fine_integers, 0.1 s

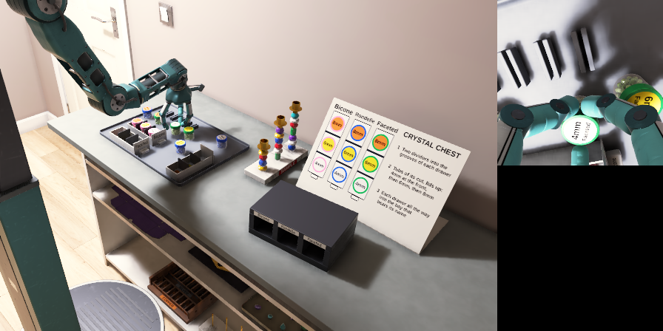R 539 81 896, 0 0 -100, -71 -71 0, 33, tips 0 -10 152, 9 5 152, -47 27 153. Base. Camera -388 -1073 1728, 62 54 -57, 68 -74 3
53910,8090,89555,-29004,12038,-43,3316,0,-1037,15248,883,510,15219,-4683,2704,15287,0,0,0

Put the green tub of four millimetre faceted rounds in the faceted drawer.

53916,8083,89571,-29003,12039,-47,2552,0,-1066,15249,815,471,15244,-3684,2104,15187,0,0,5
